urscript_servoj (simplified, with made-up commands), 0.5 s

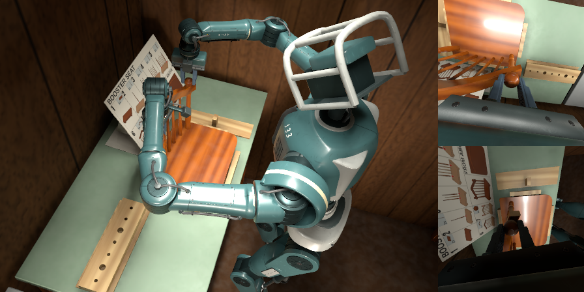R joints 90 31 -79 80 -92 100 120, 539 -161 320, 1 0 -100, -95 -32 -1, 28. L joints 89 28 -79 90 -91 100 -113, 494 108 320, 1 -1 -100, -10 100 -1, 28. Torso joints 455. Base. Camera 35 763 1302, 22 -57 -79, -89 -44 7
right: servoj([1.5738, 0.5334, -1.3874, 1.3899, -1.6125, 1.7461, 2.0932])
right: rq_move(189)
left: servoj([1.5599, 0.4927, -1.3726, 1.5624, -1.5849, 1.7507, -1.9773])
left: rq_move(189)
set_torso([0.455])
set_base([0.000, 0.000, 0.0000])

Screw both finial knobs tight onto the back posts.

right: rq_move(148)
left: rq_move(148)
set_base([0.000, 0.000, -0.0002])
